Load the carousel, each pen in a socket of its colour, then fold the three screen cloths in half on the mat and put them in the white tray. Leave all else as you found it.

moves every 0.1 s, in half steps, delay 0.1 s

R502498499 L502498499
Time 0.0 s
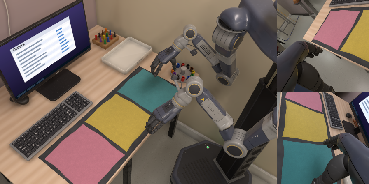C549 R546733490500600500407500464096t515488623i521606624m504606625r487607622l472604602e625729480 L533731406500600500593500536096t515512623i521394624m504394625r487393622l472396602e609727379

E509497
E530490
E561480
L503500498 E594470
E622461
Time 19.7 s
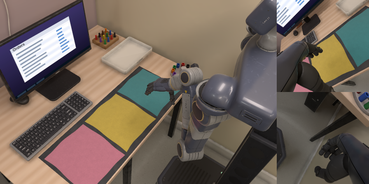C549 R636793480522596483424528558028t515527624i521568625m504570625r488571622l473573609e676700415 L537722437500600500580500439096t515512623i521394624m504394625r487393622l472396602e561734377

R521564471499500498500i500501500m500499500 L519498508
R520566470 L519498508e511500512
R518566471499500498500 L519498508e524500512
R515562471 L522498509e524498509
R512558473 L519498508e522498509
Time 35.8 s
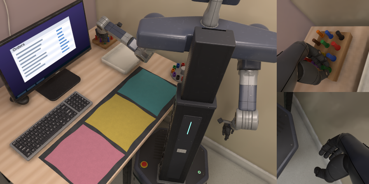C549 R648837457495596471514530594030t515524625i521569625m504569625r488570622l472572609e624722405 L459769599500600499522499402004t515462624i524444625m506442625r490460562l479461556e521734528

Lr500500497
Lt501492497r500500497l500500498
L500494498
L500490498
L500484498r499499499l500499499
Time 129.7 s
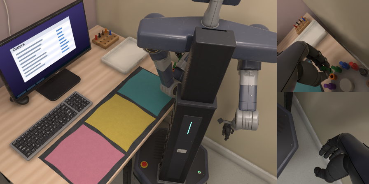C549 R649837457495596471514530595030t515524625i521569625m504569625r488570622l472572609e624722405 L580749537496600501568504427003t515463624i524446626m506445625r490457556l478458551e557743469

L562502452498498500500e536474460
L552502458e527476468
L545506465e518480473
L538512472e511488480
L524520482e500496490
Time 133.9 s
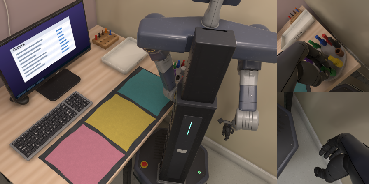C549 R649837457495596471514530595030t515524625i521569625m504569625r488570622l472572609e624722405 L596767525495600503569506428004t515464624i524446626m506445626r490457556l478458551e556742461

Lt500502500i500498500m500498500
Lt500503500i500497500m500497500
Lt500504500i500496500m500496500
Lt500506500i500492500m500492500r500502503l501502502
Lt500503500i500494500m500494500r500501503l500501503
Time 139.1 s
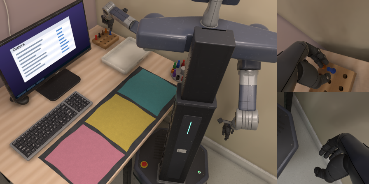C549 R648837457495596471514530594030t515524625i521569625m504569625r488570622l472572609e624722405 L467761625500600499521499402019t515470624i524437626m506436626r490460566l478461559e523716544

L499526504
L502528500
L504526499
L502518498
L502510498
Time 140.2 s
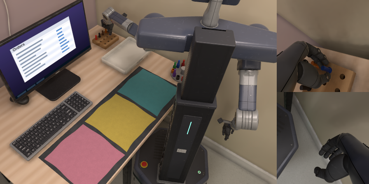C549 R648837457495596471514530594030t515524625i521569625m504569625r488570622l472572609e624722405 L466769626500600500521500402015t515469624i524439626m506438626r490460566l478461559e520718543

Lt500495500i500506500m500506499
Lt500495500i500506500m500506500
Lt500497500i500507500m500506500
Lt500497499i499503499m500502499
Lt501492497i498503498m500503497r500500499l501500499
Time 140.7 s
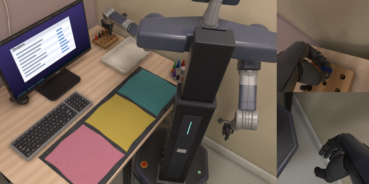C549 R648837457495596471514530594030t515524625i521569625m504569625r488570622l472572609e624722405 L466769626500600500521500402004t515465625i525447627m507445627r490460566l478461559e520718543

Lt501487495i498504497m499504496r500500497l501500497
hold
Lr500500497
Lt501490497m500505498r500500497l500500498
Li498506498l500500498
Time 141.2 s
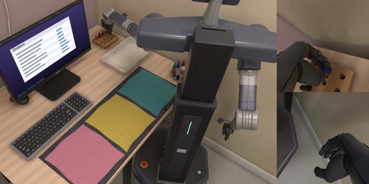C549 R648837457495596471514530594030t515524625i521569625m504569625r488570622l472572609e624722405 L466769626500600500521500402003t515462624i524445626m506445625r490460562l479461556e521718543

Lr500500497l500499498
Lr500500497l501499498
hold
Lr500499498l500499498
L502498498
L503496495
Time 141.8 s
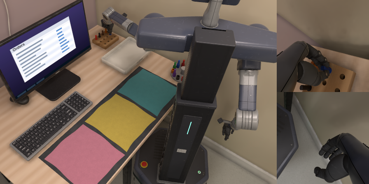C549 R648837457495596471514530594030t515524625i521569625m504569625r488570622l472572609e624722405 L466769626500600500521500402003t515463624i523445626m506445625r491460558l479459553e521718543

Lr499499499l500499499
L502498498
hold
Lt500490497r500499499l500500499
hold
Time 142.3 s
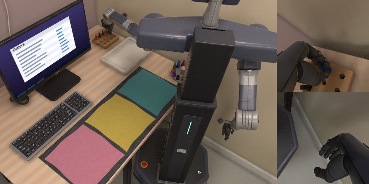C549 R648837457495596471514530594030t515524625i521569625m504569625r488570622l472572609e624722405 L466769626500600500521500402003t515463624i523445626m506445625r490458557l478458551e521718542

Le486514488
Le475526480
Le472526478
Le472522478
Le470518478
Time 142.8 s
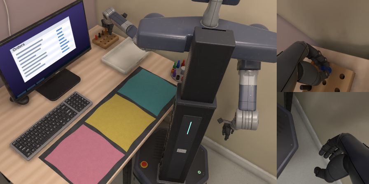C549 R648837457495596471514530595030t515524625i521569625m504569625r488570622l472572609e624722405 L467769626500600500521500402003t515463624i523445626m506444625r490458556l478458551e517722539

Le468516478
Le469514480
Le467510481
Le467508481
Le467506483
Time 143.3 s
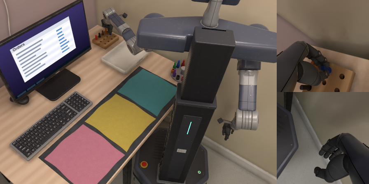C549 R648837457495596471514530594030t515524625i521569625m504569625r488570622l472572609e624721405 L466769626500600500521500402003t515463624i523445626m506444625r490458556l478458551e506727532

Le465504483
Le465500483
Le465498483
Le465496485
Le465494485
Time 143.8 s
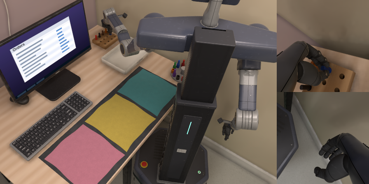C549 R648837457495596471514530594030t515524625i521569625m504569625r488570622l472572609e624722405 L466769626500600500521500402003t515463624i523445626m506444625r490458556l478458551e497727528

Le464492487
Le464488487
Le464486487
Le466484489
Le466482491
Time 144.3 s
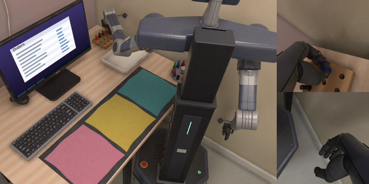C549 R648837457495596471514530594030t515524625i521569625m504569625r488570622l472572609e624722405 L466769626500600500521500402003t515463624i523445626m506444625r490458556l478458551e489724525

Le466478491
Le467476493
Le467472495
Le469470497
Le471468496
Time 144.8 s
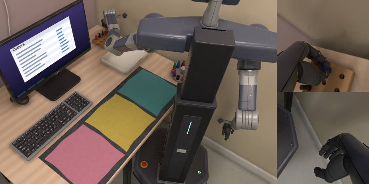C549 R648837457495596471514530594030t515524625i521569625m504569625r488570622l472572609e624722405 L466769626500600500521500402003t515463624i523445626m506444625r490458556l478458551e480718522

Le471468498
Le474466500
L502494498e482472501
L502490498e492486499
L502484498e494492499
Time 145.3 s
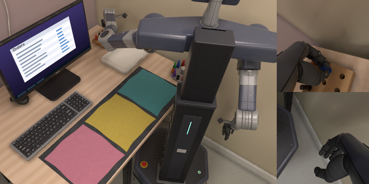C549 R648837457495596471514530594030t515524625i521569625m504569625r488570622l472572609e624722405 L466769626500600500521500402003t515463624i523445626m506444625r490458556l478458551e473710522

L502476498
L502466498
L502458498
L504450497
L505444495
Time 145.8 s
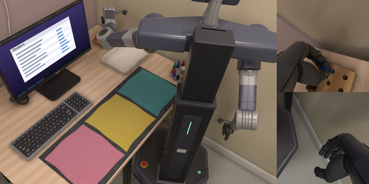C549 R648837457495596471514530594030t515524625i521569625m504569625r488570622l472572609e624722405 L467761625500600500521500402003t515463624i523445626m506445625r490458556l478458551e470706521

L518448485
L536458470
L552470458e481502470
L563480450e483506468
L571486445e487512468
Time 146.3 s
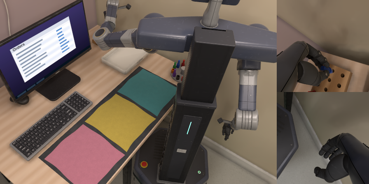C549 R648837457495596471514530594030t515524625i521569625m504569625r488570622l472572609e624722405 L474750620500600500521500402003t515463624i523445626m506445625r490458556l478458551e467705517

L572490443e492516471
L574494438498498500500e496518472
L575496434e500522474
L577498432500498500500e503522477
L577500432500498500500e503520481
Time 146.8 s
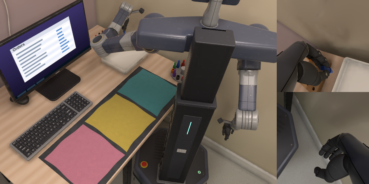C549 R648837457495596471514530594030t515524625i521569625m504569625r488570622l472572609e624722405 L493748604499600500522500403003t515463624i523445626m506445625r490458556l478458551e465710508

L577500432500498500500e506520487
L577500432e511522494
L579502432498498500500e514522500
L579502432e517520508
L577502432500498502500e520520513
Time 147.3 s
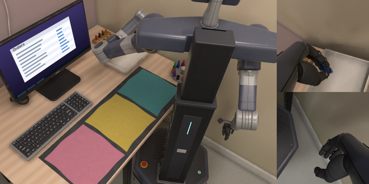C549 R648837457495596471514530594030t515524625i521569625m504569625r488570622l472572609e624722405 L514748585499600501524501403003t515463624i523445626m506445625r490458556l478458551e467716505

L577502432500498502500e522514523
L577500432498498500500e523508535
L577500432498498500500e533512542
L577502432500498502500e545522544
L577502432500498502500e557526546
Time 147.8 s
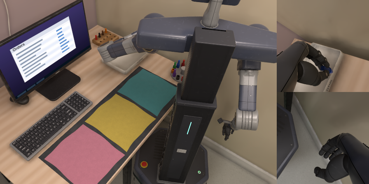C549 R648837457495596471514530595030t515524625i521569625m504569625r488570622l472572609e624722405 L535749567498600501527502404003t515463624i523445626m506445625r490458556l478458551e473720512

L564500442500498500500e557524540
L544500459e545516528
L532500469498498500500e536512523
L530502471e533502529
L534502471e519444574
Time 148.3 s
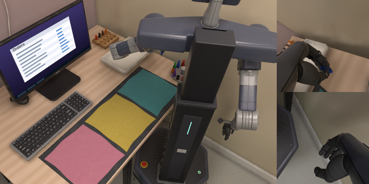C549 R648837457495596471514530595030t515524625i521569625m504569625r488570622l472572609e624722405 L551749552498600502529502404003t515463624i523445626m506445625r490458556l478458551e488726523

L546500459e540372631
L562500444500498502500e597346647
L571500437500496502500e645366616
L575498434e662402569
L573500434498498500500e653436534
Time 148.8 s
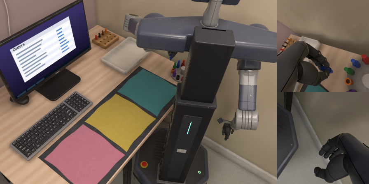C549 R648837457495595471514530594030t515524625i521569625m504569625r488570622l472572609e624722405 L565749540497600503530504405003t515463624i523445626m506445625r490458556l478458551e507698550

L568500439498498500500e635458510
L559502447e616464495
L554502453e597476485
L547504461e576488482
L539508466e566488480
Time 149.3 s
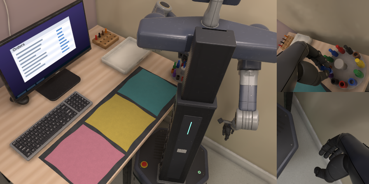C549 R649837457495596471514530594030t515524625i521569625m504569625r488570622l472572609e624722405 L584750524496600503531504405003t515463624i523445626m506445625r490458556l478458551e547685552

L529516477e550480484
L514526488e533480489
L503530493e525480490
L500530498e515492494
L500524500e506504497
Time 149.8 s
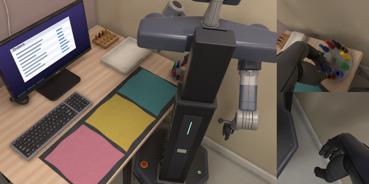C549 R649837457495596471514530595030t515524625i521569625m504569625r488570622l472572609e624722405 L590756520496600502531503405003t515463624i523445626m506445625r490458556l478458551e556681548

L498516498
L498508498
hold
hold
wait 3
L496500501
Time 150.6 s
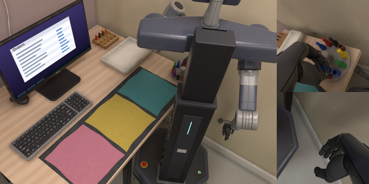C549 R649837457495596471514530595030t515524625i521569625m504569625r488570622l472572609e624722405 L590759520497600502531503405003t515463624i523445626m506444625r490458556l478458551e557682548

hold
hold
L500502498502500500500
L500504498
L500508498504500499500
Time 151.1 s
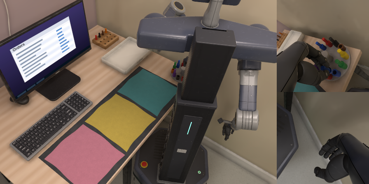C549 R649837457495596471514530595030t515524625i521569625m504569625r488570622l472572609e624722405 L590760520497600503531504405003t515463624i523445626m506445625r490458556l478458551e557682548

L500512498506500499500
L500514498
L498512498
L498510498
L498510498
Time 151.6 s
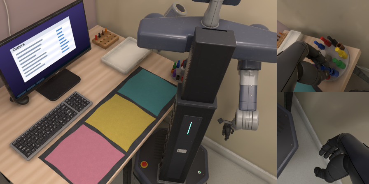C549 R649837457495596471514530595030t515524625i521569625m504569625r488570622l472572609e624722405 L590763520497600505531506405003t515463624i523445626m506444625r490458556l478458551e559684547

L500512498
L500512498
L498510498
L498510500
L498508500
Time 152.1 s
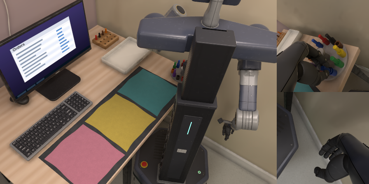C549 R649837457495596471514530595030t515524625i521569625m504569625r488570622l472572609e624722405 L590767520497600505531506405003t515463624i523445626m506444625r490458556l478458551e559687547

L498504498e506496497
hold
hold
hold
Lt500495499i500503499m500503499
Lt501500500i500501500m500501500
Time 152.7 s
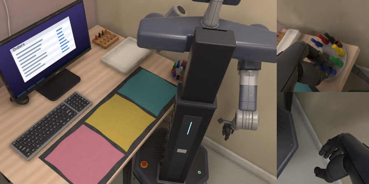C549 R649837457495596471514530595030t515524625i521569625m504569625r488570622l472572609e624722405 L590767520497600505531506405003t515463624i523445626m506444625r490458556l478458551e560686546

Lt500501500i500498500m500498500
Lt500503500i500497500m500497500
Lt500503500i500496500m500496500
Lt500506500i500492500m500493500r500501502l500501501
Lt500504500r500503503l501503503
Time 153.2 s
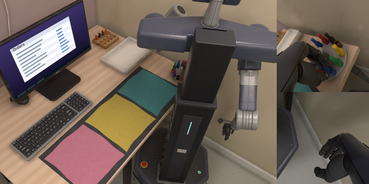C549 R649837457495596471514530595030t515524625i521569625m504569625r488570622l472572609e624722405 L590767520497600505531506405009t515466624i524442626m506441626r490458556l478458551e560686546

Li500496500r500501506l500501504
Lr500501504l500501503
Lr500500503l501500506
Lr500500502
Lr500500502
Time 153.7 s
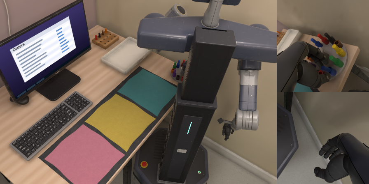C549 R649837457495596471514530595030t515524625i521569625m504569625r488570622l472572609e624722405 L590767520497600505531506405019t515470624i524436626m506436626r490460562l479461557e560686546

Lr500500502
Lr500500502
Lr500500502
L500500500r500500502e496508501
Le484528502
Le478536503
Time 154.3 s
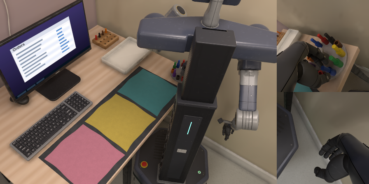C549 R649837457495596471514530595030t515524625i521569625m504569625r488570622l472572609e624722405 L590767520497600505531506405019t515470624i524436626m506436626r490460566l479460559e558689547

L498498498e482528503
L498492498e496504501
L498482498e503482504
L496472501
L491464505
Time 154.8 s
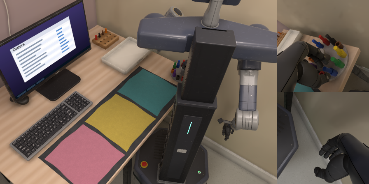C549 R649837457495596471514530595030t515524625i521569625m504569625r488570622l472572609e624722405 L590765520497600505531506405019t515470624i524436626m506436626r490460566l479460559e556690547

L476464514
L459468526
L445472537e433462528
L434476544e421456526
L428478547e410454522
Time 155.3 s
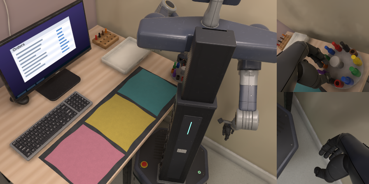C549 R649837457495596471514530594030t515524625i521569625m504569625r488570622l472572609e624722405 L580756527497600505531506405019t515470624i524436626m506436626r490460566l479460559e546683552

L426482548500498500500e401458513
L420490548500496500500e392460506
L416496549500494500500e380470496
L414498549500494498500e378466482
L414498547500494498500e382454471
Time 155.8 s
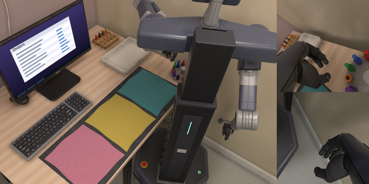C549 R649838457495596471514530595030t515524625i521569625m504569625r488570622l472572609e624722405 L558753541497600504534505406019t515470624i524436626m506436626r490460566l479460559e517672555

L414498547500494500500e393446462
L414500549498494500500e399448448
L414500549498494500500e406450441
L412498548500494500500e398472428
L414498547500496498500e390502413
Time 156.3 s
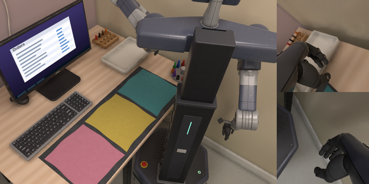C549 R648837457495596471514530595030t515524625i521569625m504569625r488570622l472572609e624722405 L535753555498600503539504408019t515470624i524436626m506436626r490460566l479460559e487659543

L414498549500494498500e399520408
L412498550500494500500e422510415
L414498549500494500500e439508420
L416498549500494500500e455504432
L416500549500494498500e474490449
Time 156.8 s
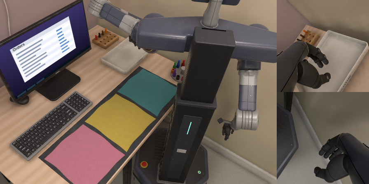C549 R648837457495596471514530595030t515524625i521569625m504569625r488570622l472572609e624722405 L508753570498600501544502410019t515470624i524436626m506436626r490460566l479460559e461661516

L414498549500494498500e486480462
L414498549500494500500e485492466
L414498549500494500500e483512468
L414498549500494500500e489510479
L416500547500494500500e497500492
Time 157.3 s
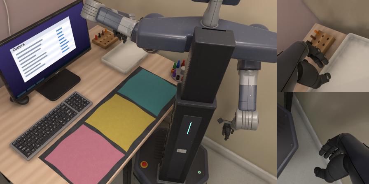C549 R648837457495596471514530595030t515524625i521569625m504569625r488570622l472572609e624722405 L485753584499600500549500413019t515470624i524436626m506436626r490460566l479460559e457660508

L416498549500494500500e500498500
L416498549500494500500e503502510
L418500549e504506514
L424504548500496500500e502518514
L430508545e503526518
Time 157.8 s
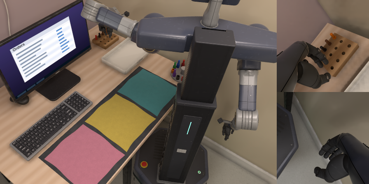C549 R648837457495596471514530595030t515524625i521569625m504569625r488570622l472572609e624722405 L462754598500600499553499415019t515470624i524436626m506436626r490460566l479460559e458661510

L438514544e506530523
L443518541e506538525
L447518538e506544523
L453518535e507544521
L465522525e509538521
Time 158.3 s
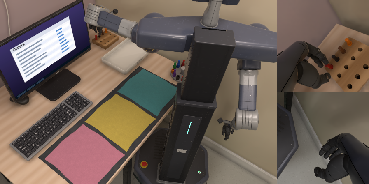C549 R648837457495596471514530594030t515524625i521569625m504569625r488570622l472572609e624721405 L447758608500600499554499416019t515470624i524436626m506436626r490460566l479460559e459670515

L482524515e508528515
L493526505e506524511
L500526500e505518507
L502524498
L502522498
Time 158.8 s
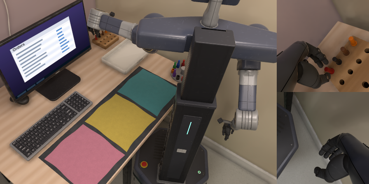C549 R648837457495596471514530594030t515524625i521569625m504569625r488570622l472572609e624722405 L443766611500600499553499416019t515470624i524436626m506436626r490460566l479460559e461678519

L502518498
L500508500
hold
hold
Lt500497500i500504500m500503500
Lt500495500i500507500m500505500
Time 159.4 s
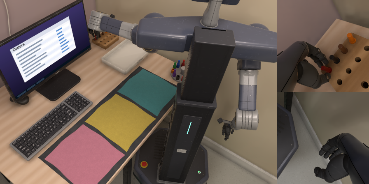C549 R648837457495596471514530594030t515524625i521569625m504569625r488570622l472572609e624721405 L443769611500600499554500416019t515470624i524436626m506436626r490460566l479460559e462681520

Lt500495500m500505500
Lt500495500i500507500m500506500
Lt500495500i500507500m500506500
Lt500495500i500507499m500506500
Lt500500499i499502499
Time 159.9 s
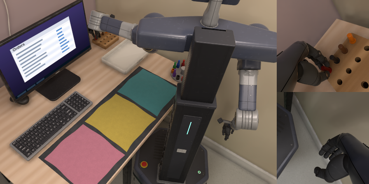C549 R648837457495596471514530594030t515524625i521569625m504569625r488570622l472572609e624721405 L443769611500600500554500416005t515464625i525445627m506444626r490460566l479460559e462681520

Lt501494498i499505498m500502498r500500499
Lt501489496i498505498m500503497r500500497l500500498
L502498498t502485495i498507497m500504497
Lr500500497l500500497
Lt502488496r500500497
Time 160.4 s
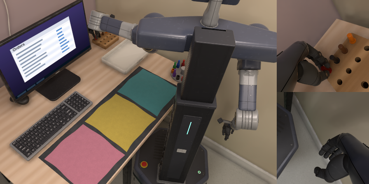C549 R648837457495596471514530594030t515524625i521569625m504569625r488570622l472572609e624721405 L443769611500600499554500416003t515463624i524446626m506445625r490460563l479460558e462681520

Li498508498m499506498r500500497l501500498
Lr500500497l501499498
hold
Lm500505497r500499497l500500498
hold
